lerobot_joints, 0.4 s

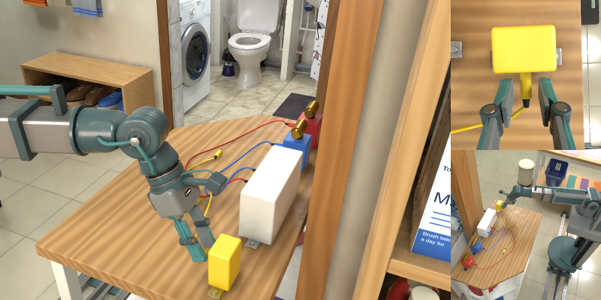R joints -17 93 51 62 -9 -67 19, 697 170 57, 45 0 -89, 0 -100 0, 26. Torso joints 603. Base. Camera 946 -308 575, -34 79 -51, 91 41 2
{"j1.pos": -17.4, "j2.pos": 92.8, "j3.pos": 50.7, "j4.pos": 61.7, "j5.pos": -8.6, "j6.pos": -67.5, "j7.pos": 19.0, "grip.pos": 27, "t1.pos": 603.3, "forward.pos": 0.0, "left.pos": 0.0, "turn_left.pos": 0.0}

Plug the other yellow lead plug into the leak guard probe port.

{"j1.pos": -18.2, "j2.pos": 94.4, "j3.pos": 47.2, "j4.pos": 58.1, "j5.pos": -8.6, "j6.pos": -69.2, "j7.pos": 19.1, "grip.pos": 27, "t1.pos": 603.3, "forward.pos": 0.0, "left.pos": 0.0, "turn_left.pos": 0.0}
